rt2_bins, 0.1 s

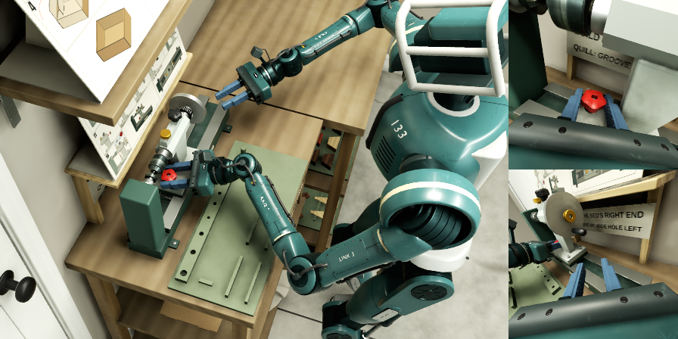R 532 -206 144, 76 60 -26, 62 -79 0, 30. L 624 41 105, 95 10 -30, 11 -99 0, 39. Base. Camera 305 867 1324, 7 -59 -80, -98 -17 4

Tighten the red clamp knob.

0 128 128 128 128 128 128 185 128 128 128 129 127 115 182 128 128 128
